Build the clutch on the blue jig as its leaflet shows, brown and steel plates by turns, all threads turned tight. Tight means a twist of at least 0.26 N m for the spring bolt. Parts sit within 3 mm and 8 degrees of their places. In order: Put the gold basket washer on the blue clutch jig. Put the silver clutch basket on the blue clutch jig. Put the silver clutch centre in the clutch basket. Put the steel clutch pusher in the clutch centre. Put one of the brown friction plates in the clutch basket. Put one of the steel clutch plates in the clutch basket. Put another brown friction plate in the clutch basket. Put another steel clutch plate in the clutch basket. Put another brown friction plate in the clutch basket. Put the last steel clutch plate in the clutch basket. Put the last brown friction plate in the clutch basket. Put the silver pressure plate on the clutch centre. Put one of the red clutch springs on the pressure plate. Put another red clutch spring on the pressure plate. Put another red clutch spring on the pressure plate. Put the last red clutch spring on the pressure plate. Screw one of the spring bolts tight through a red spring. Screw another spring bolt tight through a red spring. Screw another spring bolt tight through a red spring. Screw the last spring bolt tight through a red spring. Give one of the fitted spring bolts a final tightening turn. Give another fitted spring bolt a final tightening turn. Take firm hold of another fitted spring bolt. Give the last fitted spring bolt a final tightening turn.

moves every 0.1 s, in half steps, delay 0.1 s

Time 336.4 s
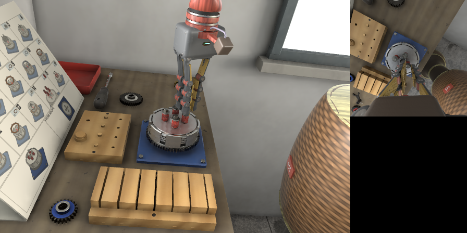C532 R515578385500600500573500569014e576423374

R502496502500376500500
R502496502500376500500
R502496502500378500500
R502498502500378500500
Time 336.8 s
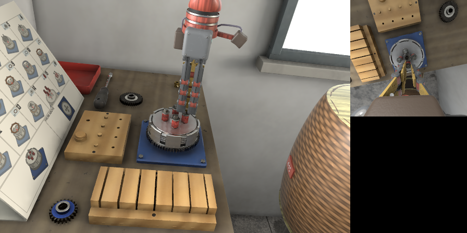C532 R514578385500600500505500600014e576423374

R500498500500376500500
R500498500500376500500
R502496500500376500500
R502498500500376500500
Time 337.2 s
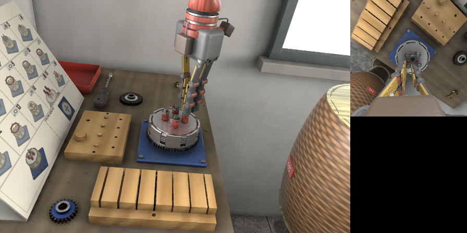C532 R514578385500600500420500560014e576424374

R502500500500376500500
R502504500500378500500
R502504500500378500500
R504504501500376500500
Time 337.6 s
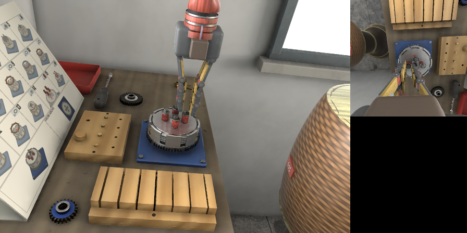C532 R514578385500600500401500488014e575424374

R504504501500384502486
R504502501500426502500
R502498500500470500500
R502496500500494500500
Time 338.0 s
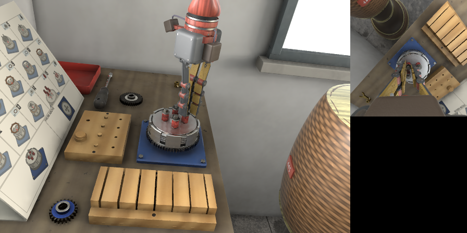C532 R514580385500600500437500422014e575424374

hold
hold
hold
hold
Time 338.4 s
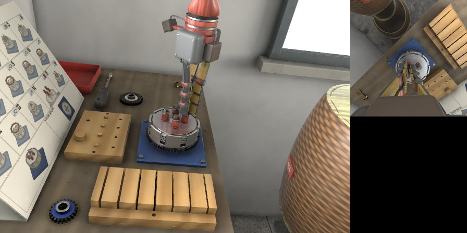C532 R514580385500600500438500422007e575424374

R504498503500508500500
R502498502500548500500
R502498502500594500500
R502500502500618500500
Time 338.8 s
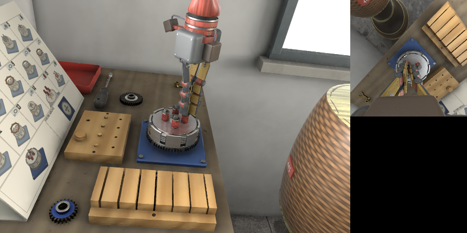C532 R514580385500600500428500430006e574424374

R502498502500622500500
R504500503500624500500
R504500503500624500500
R504500503500624500500
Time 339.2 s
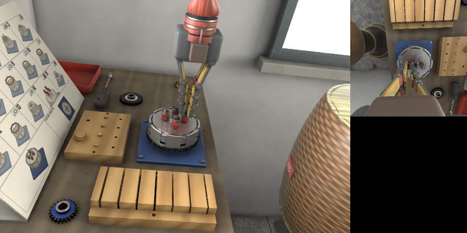C532 R514580385500600500400500508006e574425374

R504500503500624500500
R504500503500624500500
R504498503500622500500
R504498503500622500500
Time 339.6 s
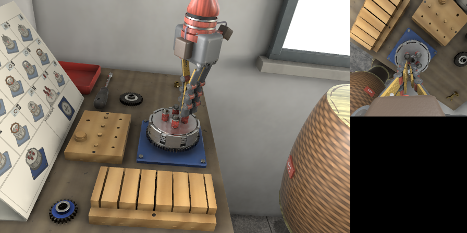C532 R514580385500600500442500582006e574425374

R506500503500624500500
R506500501500624500500
R504500501500624500500
R504500501500624500500
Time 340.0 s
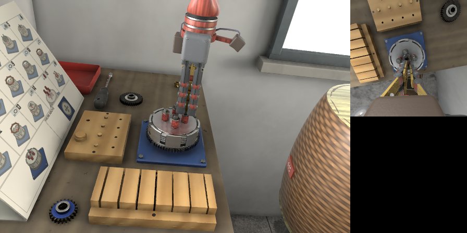C532 R514580386501600500525500597006e574425375

R504500501500624500500
R504500501500624500500
R504500501500624500500
R504500501500624500500
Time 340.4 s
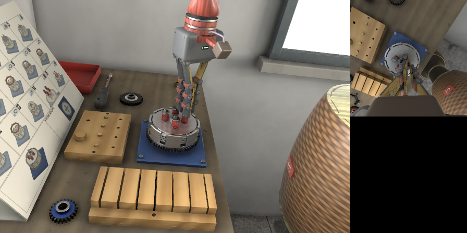C532 R515580385501600500594500533006e574425375

R504500501500622500500
R502500500500622500500
R502500500500624500500
R502500500500624500500
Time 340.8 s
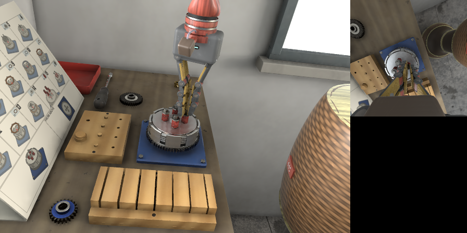C532 R515580385500600499591499459006e574425375

R502498500500616500500
R502498500500574500500
R502498500500530500500
hold
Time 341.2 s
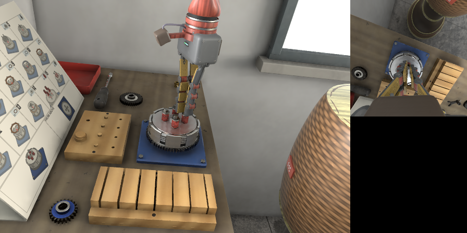C532 R514580385500600499537500407006e575425374

hold
R504498501500500500510
R504498501500500500508
hold
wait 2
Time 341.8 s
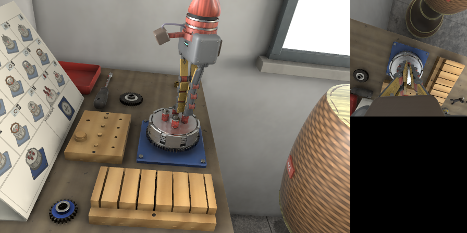C532 R514580385500600499536500407006e575425374

hold
R500496502500492500500
R502492502500452500500
R502488502500408500500
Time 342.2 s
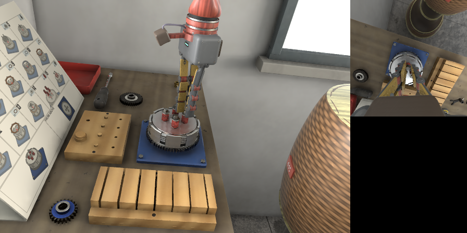C532 R515580385500600500541500409014e575425374

R504486503500382500500
R502488502500376500500
R502492502500376500500
R502496502500378500500
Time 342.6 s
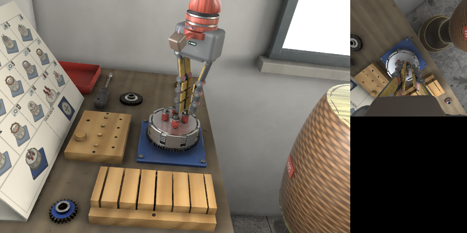C532 R515578385500600500595500468014e576424374

R504496503500378500500
R504496503500376500500
R502496502498376500500
R502498502498376500500
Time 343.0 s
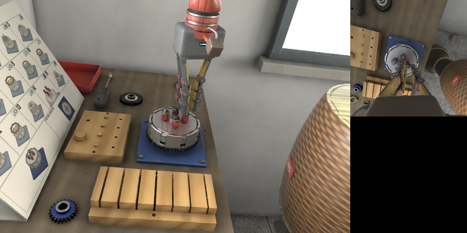C532 R515578385500600500586500551014e576424374

R502498502500376500500
R502498502500376500500
R502496502500378500500
R502498502500378500500
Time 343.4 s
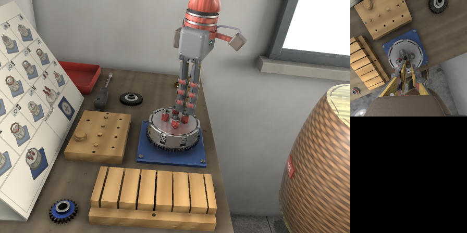C532 R514578385501600500526500597014e576424374

R502498500500376500500
R502498500500376500500
R502496500500376500500
R502496500500376500500
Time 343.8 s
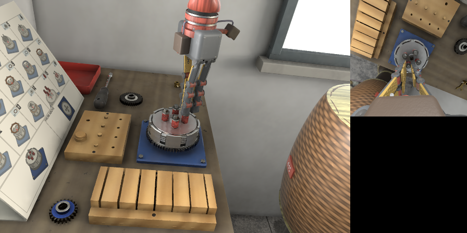C532 R514578385501600500435500576014e576424374

R502498500500376500500
R502500500500378500500
R502504500500378500500
R502504500500376500500
